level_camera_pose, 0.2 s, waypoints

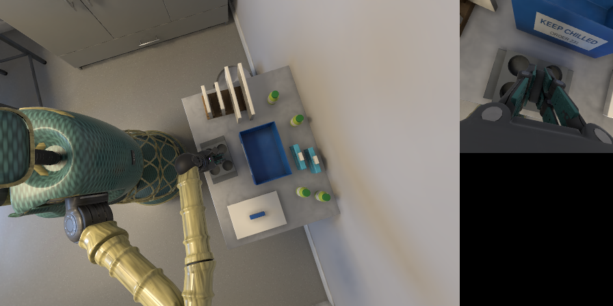R -61 1070 63, 43 89 15, 34 0 -94, 13. Base. Camera 1154, -1 100 8, 100 1 0
R485767266543589515534500406013 B500500500

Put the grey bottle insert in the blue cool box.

R485763266543589515534500406000
